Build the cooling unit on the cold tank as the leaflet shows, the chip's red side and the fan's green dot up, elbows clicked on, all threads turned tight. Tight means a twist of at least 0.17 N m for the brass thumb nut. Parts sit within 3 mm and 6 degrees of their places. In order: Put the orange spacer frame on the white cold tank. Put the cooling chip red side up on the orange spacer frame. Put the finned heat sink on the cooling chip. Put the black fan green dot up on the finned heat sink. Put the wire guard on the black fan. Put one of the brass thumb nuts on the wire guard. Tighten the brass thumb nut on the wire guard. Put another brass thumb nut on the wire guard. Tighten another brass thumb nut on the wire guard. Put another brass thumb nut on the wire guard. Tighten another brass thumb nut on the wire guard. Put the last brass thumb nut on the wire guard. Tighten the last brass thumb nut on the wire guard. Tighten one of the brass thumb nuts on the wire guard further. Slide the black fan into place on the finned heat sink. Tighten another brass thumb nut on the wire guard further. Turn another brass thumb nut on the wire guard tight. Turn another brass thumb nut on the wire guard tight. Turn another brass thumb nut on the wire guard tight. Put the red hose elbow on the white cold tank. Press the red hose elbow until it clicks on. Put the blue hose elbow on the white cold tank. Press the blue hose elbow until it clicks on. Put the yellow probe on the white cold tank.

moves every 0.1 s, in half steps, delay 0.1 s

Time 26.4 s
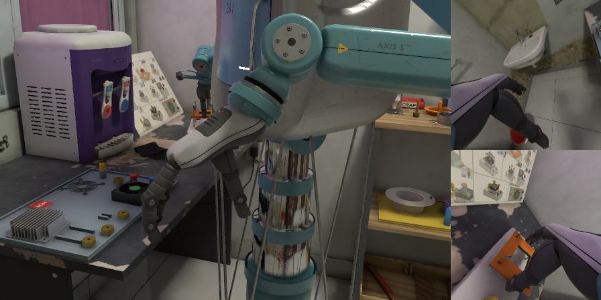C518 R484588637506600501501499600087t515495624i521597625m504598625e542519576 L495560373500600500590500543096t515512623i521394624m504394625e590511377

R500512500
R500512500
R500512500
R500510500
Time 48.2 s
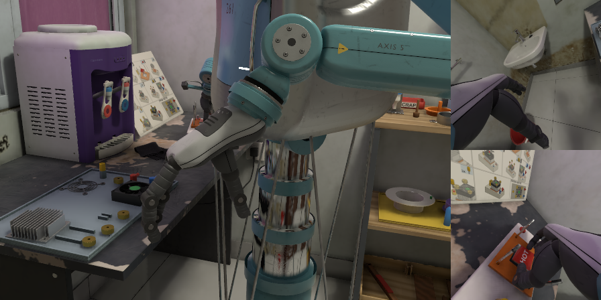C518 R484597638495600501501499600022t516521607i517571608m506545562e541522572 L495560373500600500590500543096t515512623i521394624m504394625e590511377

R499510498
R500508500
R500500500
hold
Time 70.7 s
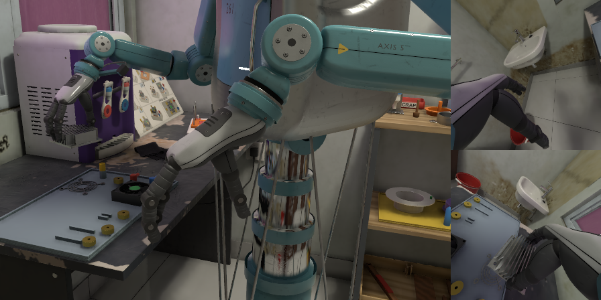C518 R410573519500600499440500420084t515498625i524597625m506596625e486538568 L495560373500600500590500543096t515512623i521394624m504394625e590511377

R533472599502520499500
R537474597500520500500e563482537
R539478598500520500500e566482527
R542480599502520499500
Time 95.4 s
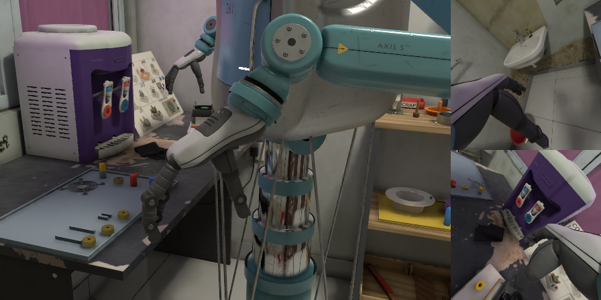C518 R467565618501600501401501483091t515494625i524600625m507599625e543517578 L495560373500600500590500543096t515512623i521394624m504394625e590511377

R434490412498476501500e474518504
R435494411498476501500e469522503
R436498408498476501500
R438502407500476500500
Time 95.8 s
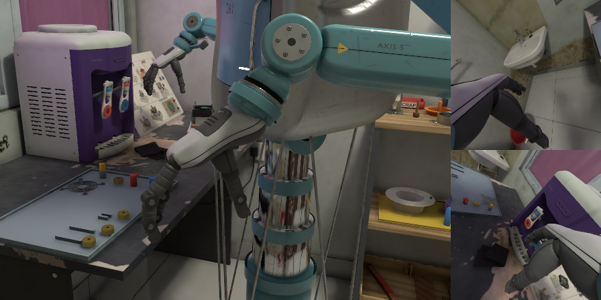C518 R453563599501600500406501466091t515494625i524600625m507599625e537520579 L495560373500600500590500543096t515512623i521394624m504394625e590511377

R440508407500476500500
R442510406498476501500
R442514406498476501500
R444516405500476500500
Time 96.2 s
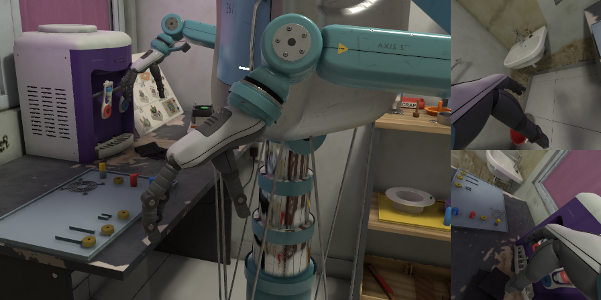C518 R440564579501600500414501449091t515494625i524600625m507599625e528524581 L495560373500600500590500543096t515512623i521394624m504394625e590511377

R446520404500476500500e437530494
R448524405498476501500
R451528406498476501500
R453532405498476501500
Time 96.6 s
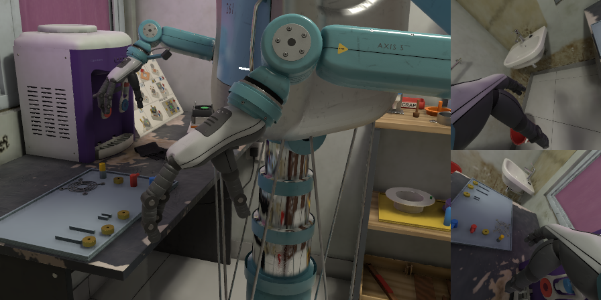C518 R428568558501600500424501435091t515494625i524600625m507599625e514530581 L495560373500600500590500543096t515512623i521394624m504394625e590511377

R456536405498476501500
R458542406498476501500
R461546407501476502500e438524456
R463552410501476502500e441524450
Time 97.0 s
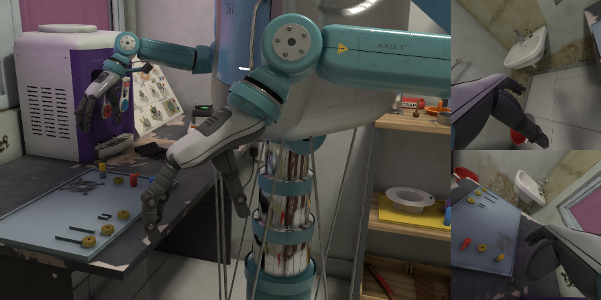C518 R418576538500600500437500422091t515494625i524600625m507599625e499535576 L495560373500600500590500543096t515512623i521394624m504394625e590511377

R468556414498478501500
R473560422498478501500
R478560434498480501500
R486558450498484501500
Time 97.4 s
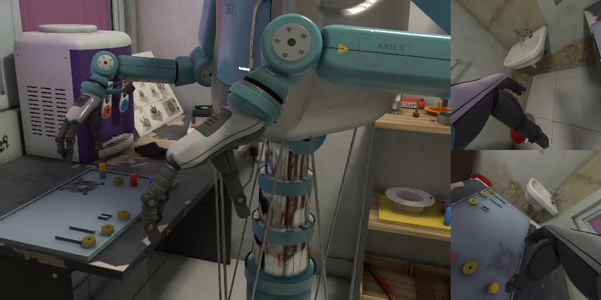C518 R411588519500600500452500413090t515494625i524600625m507599625e487539565 L495560373500600500590500543096t515512623i521394624m504394625e590511377

R490554464500486500500
R494548478500488500500
R497540488498490501500
R500524496
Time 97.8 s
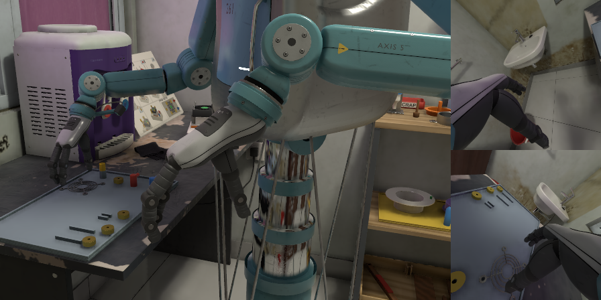C518 R409600511500600500462500408090t515494625i524600625m507599625e480540559 L495560373500600500590500543096t515512623i521394624m504394625e590511377

hold
R500500500
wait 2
Ri499501500m499494500
Rt500498500i496503500m498472493
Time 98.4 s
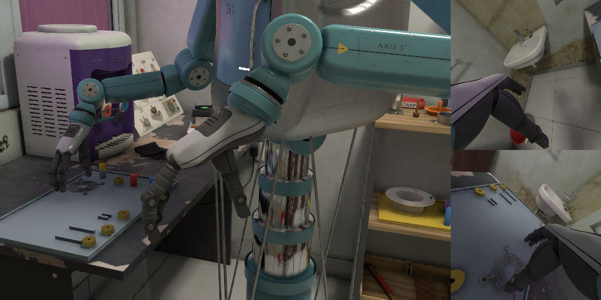C518 R409603510500600500464499407090t515494625i524600625m507599625e479540557 L495560373500600500590500543096t515512623i521394624m504394625e590511377

Rt500495499i493505499m499450472
Rt501494499i493504499m500453457
Ri495502499m502472461
Rm502491477
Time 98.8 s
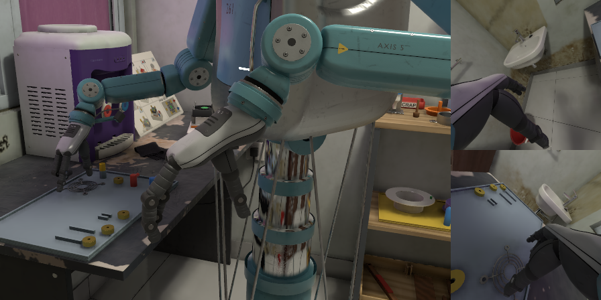C518 R409603510500600500464499407072t515489623i517605624m506548592e480540557 L495560373500600500590500543096t515512623i521394624m504394625e590511377

Rm500497491
Rm500500494
Rt500507501i500497501
R500504500t500513501i500492501
